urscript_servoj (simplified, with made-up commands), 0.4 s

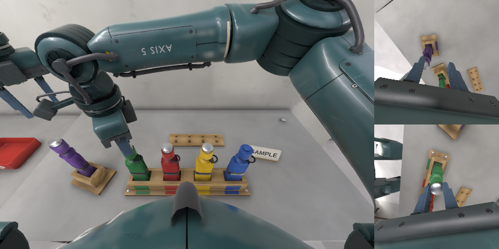R joints 112 -11 -91 88 -69 85 158, 307 149 227, 0 0 -100, 87 49 1, 26. L joints 114 73 -89 108 105 -111 89, 379 361 291, -1 0 -100, 77 -64 -1, 48. Torso joints 347. Base. Head 0 45. Camera 110 0 498, 71 0 -71, 0 -100 0
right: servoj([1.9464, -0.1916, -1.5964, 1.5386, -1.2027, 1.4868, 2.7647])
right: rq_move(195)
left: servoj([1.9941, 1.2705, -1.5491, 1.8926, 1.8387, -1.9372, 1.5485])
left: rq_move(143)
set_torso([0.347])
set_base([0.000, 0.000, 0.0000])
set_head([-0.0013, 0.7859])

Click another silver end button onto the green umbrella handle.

right: servoj([1.9458, -0.1903, -1.5985, 1.5419, -1.2027, 1.4860, 2.7650])
right: rq_move(156)
left: servoj([1.9948, 1.2695, -1.5487, 1.8917, 1.8391, -1.9378, 1.5484])
